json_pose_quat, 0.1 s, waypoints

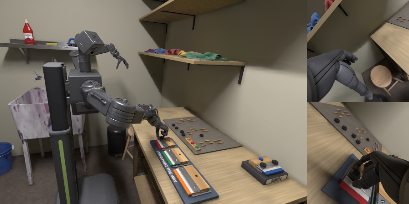R 441 -297 56, 0 0 -100, 100 -2 0, 14, tips 4 21 105, 20 58 105, 5 37 59, -8 35 53, -18 33 48. L 378 449 372, 0 0 -100, -100 0 0, 81, tips 13 10 103, 18 -89 104, 3 -90 105, -11 -90 102, -24 -88 86. Base. Camera 27 -1065 559, 39 87 -31, 92 -40 6
{"right": {"position": [0.441, -0.297, 0.056], "rotation": [0.000, -0.716, -0.698, 0.000], "gripper": 0.014, "thumb": [0.004, 0.021, 0.105], "index": [0.020, 0.058, 0.105], "middle": [0.005, 0.037, 0.059], "ring": [-0.008, 0.035, 0.053], "little": [-0.018, 0.033, 0.048]}, "left": {"position": [0.378, 0.449, 0.372], "rotation": [0.001, 0.707, -0.707, 0.000], "gripper": 0.081, "thumb": [0.013, 0.010, 0.103], "index": [0.018, -0.089, 0.104], "middle": [0.003, -0.090, 0.105], "ring": [-0.011, -0.090, 0.102], "little": [-0.024, -0.088, 0.086]}, "base": [0.000, 0.000, 0.000]}

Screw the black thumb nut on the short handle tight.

{"right": {"position": [0.441, -0.297, 0.057], "rotation": [0.001, -0.716, -0.698, 0.002], "gripper": 0.000, "thumb": [0.002, 0.034, 0.104], "index": [0.023, 0.046, 0.103], "middle": [0.005, 0.037, 0.058], "ring": [-0.008, 0.035, 0.052], "little": [-0.018, 0.033, 0.047]}}
